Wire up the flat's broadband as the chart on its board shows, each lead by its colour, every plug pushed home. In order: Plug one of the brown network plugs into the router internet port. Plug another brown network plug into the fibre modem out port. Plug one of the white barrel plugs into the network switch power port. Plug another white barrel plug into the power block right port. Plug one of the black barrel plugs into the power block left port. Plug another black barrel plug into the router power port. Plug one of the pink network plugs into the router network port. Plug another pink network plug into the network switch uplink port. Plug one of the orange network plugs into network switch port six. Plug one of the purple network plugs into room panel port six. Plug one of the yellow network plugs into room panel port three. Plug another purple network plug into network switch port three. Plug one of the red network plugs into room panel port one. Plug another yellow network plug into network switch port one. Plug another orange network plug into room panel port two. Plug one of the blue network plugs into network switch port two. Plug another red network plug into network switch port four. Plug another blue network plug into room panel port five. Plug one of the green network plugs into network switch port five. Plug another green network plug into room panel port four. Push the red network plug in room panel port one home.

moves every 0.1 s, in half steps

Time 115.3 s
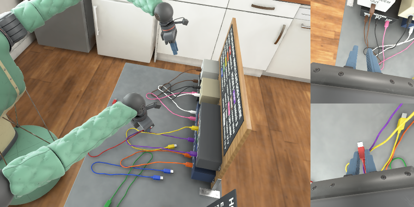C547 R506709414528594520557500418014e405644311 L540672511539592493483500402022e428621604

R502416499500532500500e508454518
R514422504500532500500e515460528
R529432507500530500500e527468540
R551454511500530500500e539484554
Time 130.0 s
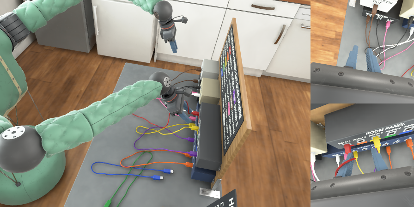C547 R551687414566575492483504402043e419631333 L539671512539592494483500401022e426620605

hold
hold
R495490482
hold
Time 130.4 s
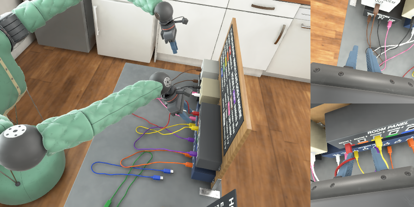C547 R551687415566575491483504402044e420632334 L540673514538592493484500401022e426621605

hold
hold
R493488483497502499504
hold
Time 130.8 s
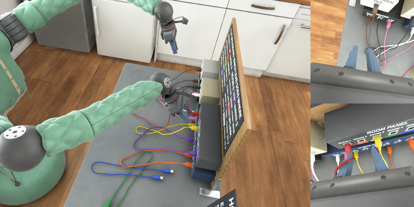C547 R551687415566575492483504402044e420632334 L540672513538592493484500401022e427621605

R494488485497504499510
R495488496
R496488505
R497488511
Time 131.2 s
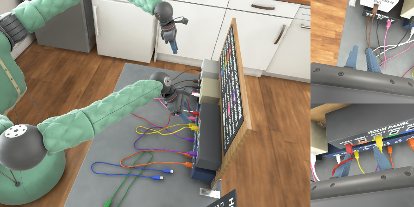C547 R551687415566575491482504402056e420631335 L540672513539592493484500401022e427621604

R500492516
R500492516500500500489
R500494512
hold
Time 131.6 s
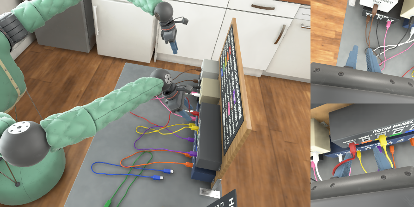C547 R552687418566575490482503402054e422631338 L540672513538592493484500401022e427621604

hold
hold
hold
L497496499
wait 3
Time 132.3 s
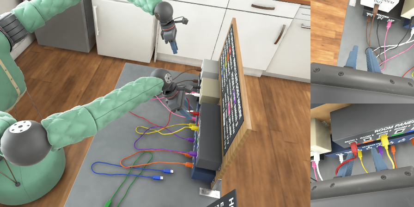C547 R552687419566575490482503402044e422631339 L540672513538592493484500401022e427621605

R493494499
R489496501
R487498501
R487498501
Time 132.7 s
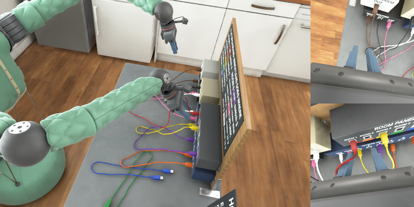C547 R551687419566575490482503402044e422631338 L540672513538592493484500401022e427621605

R487500501
R485500501
R485500501
R487500501
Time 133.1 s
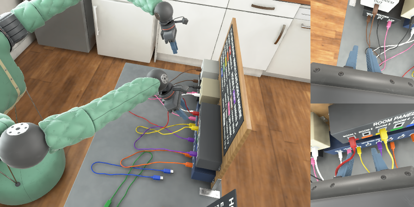C547 R548688419566575490482503402044e421631337 L540672513538592493484500401022e427621605

R487502501
R487502501
R485500501
R485500501
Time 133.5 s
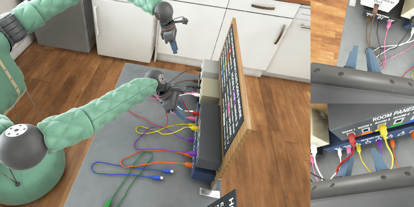C547 R546689420566575490482503402044e421632336 L540672513538592493484500401022e427621605

R487500501
R487502501
R487502501
R487502501
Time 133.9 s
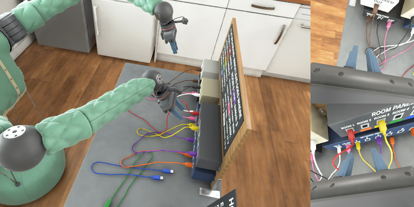C547 R544690420566575490482503402044e420632335 L540672513538592493484500401022e427622605

R487500501
R487500501
R487500501
R485500501
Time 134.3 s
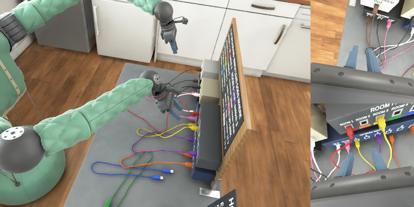C547 R542691421566575490482503402044e420632334 L540672513538592493484500401022e427622605

R485500501
R487498501
R487498501
R487498501
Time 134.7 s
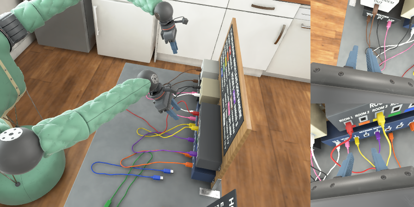C547 R539691421566575490482503402044e419632333 L540672513538592493484500401022e427622605

R485500501
R485500501
hold
R495498498
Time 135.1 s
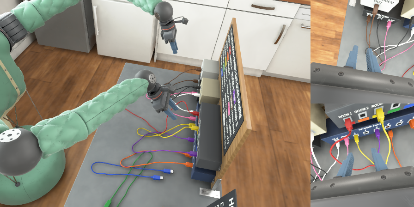C547 R537692422566575490482503402044e418631332 L540672513538592493484500401022e427622605

hold
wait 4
R498494501
hold
hold
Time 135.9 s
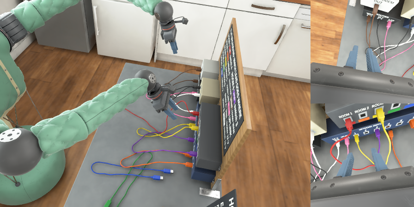C547 R537692422566575490482503402044e418631332 L540672513538592493484500401022e427622605

hold
R477480487500502500478
R460466469e483484477
R457470439498504501500e470486457
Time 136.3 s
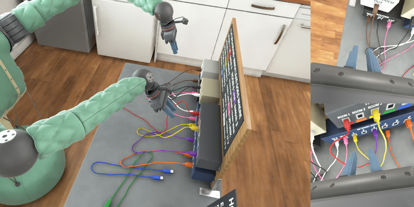C547 R534689419566575490481503402022e416629329 L540672513538592493484500401022e427622605

R465490412498506501500e464498447
R474506398499506503500
R484514399499506503500
R508536418497506504500
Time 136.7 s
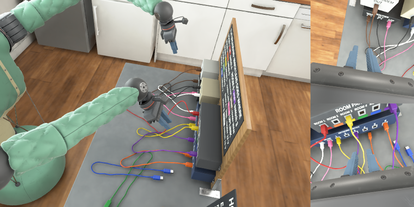C547 R528689401564575487477502403022e407628316 L540672513538592493484500401022e427622605

R536558441496506502500
R554574466498506501500
R559574474498506501500
R553568480498506501500
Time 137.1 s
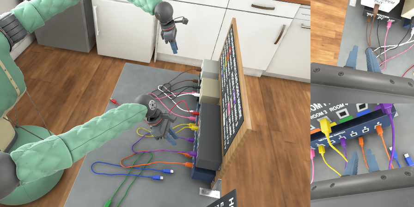C547 R536701392563576483474500404022e410636318 L540672514538592493484500401022e427622605

R543552483498504501500
R525528491
R509508495
hold
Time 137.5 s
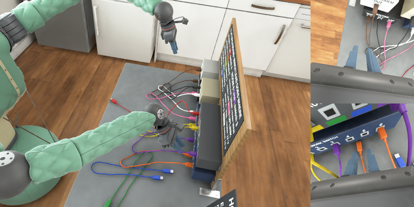C547 R544711389561577481471499404022e414641321 L540672513538592493484500401022e427622605

hold
hold
hold
hold
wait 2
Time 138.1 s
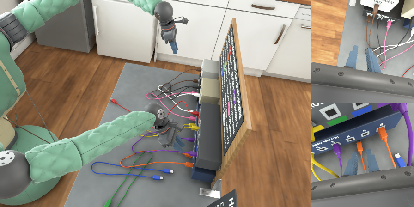C547 R544711389562576481471499404022e414641322 L540672513538592493484500401022e427622605

R511514503
R521530505502500499500
R528538501
R527534492502500499500
